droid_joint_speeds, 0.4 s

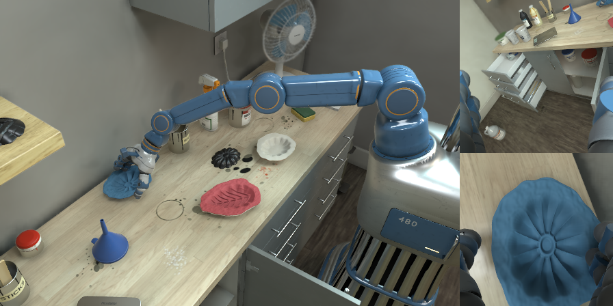R joints 70 71 10 29 14 32 32, 380 -825 43, 51 -35 -79, -49 -87 7, 104, tips 0 -64 116, 15 62 117, -15 62 117. L joints 3 11 -18 146 91 60 -100, 376 95 331, 51 -83 -23, -82 -39 -42, 115, tips 0 72 116, 15 -71 117, -15 -71 117. Torso joints 203. Camera 1006 -164 912, -67 -34 -66, -46 89 1

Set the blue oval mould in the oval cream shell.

[-0.01, 0.11, -0.01, -0.17, 0.00, 0.05, 0.00, 0.09, 0.000, 0.000, 0.000, 0.000, 0.000, 0.000, 0.000, 0.000, 0.000, 0.00, 0.00, 0.00, 0.00, 0.00, 0.00, 0.00, 0.00, 0.000, 0.000, 0.000, 0.000, 0.000, 0.000, 0.000, 0.000, 0.000, 0.000]
